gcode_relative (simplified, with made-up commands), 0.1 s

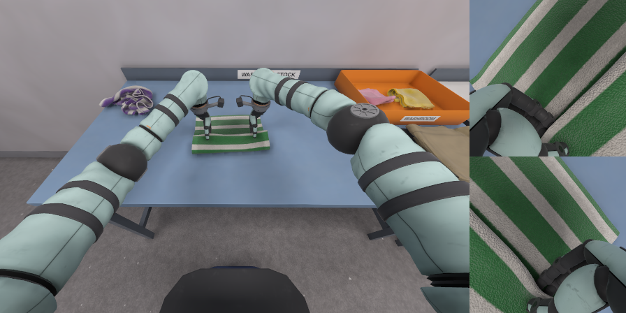R 637 -78 834, -56 -4 -83, 83 5 -56, 9, tips 13 27 105, 18 48 106, 4 48 106. L 626 106 835, -56 -4 -83, -83 -5 56, 10, tips 13 -26 104, 18 -49 105, 4 -49 105. Base. Head 0 40. Camera 192 0 1279, 60 0 -80, 0 -100 0

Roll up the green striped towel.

T1 G91 G1 X2.5 Y0.3 Z-1.1 A0.0 B-1.3 C0.0 S5.5
T2 G91 G1 X2.6 Y0.0 Z-1.1 A0.0 B-1.3 C0.0 S8.7
